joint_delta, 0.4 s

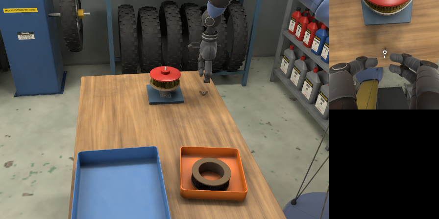R joints 133 60 -132 123 -77 15 -109, 612 -413 89, 0 0 -100, -25 -97 0, 26, tips 0 -26 158, 15 22 160, -15 23 159. Torso joints 539. Camera 1123 792 805, -22 -80 -56, -97 25 3

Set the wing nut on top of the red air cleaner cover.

R460502484502534459497499t500501500i500501500m500500501
